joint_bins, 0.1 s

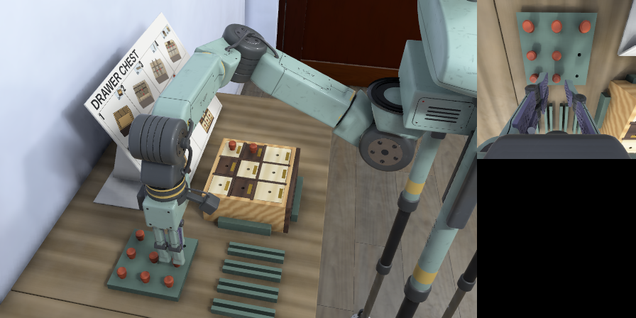R joints 12 112 -82 98 -67 94 -92, 601 320 70, 0 0 -100, 0 -100 0, 29. Torso joints 578. Base. Camera 383 802 720, 16 -74 -65, -98 -21 0

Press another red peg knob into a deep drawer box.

128 128 128 128 128 128 128 61 128 128 128 128
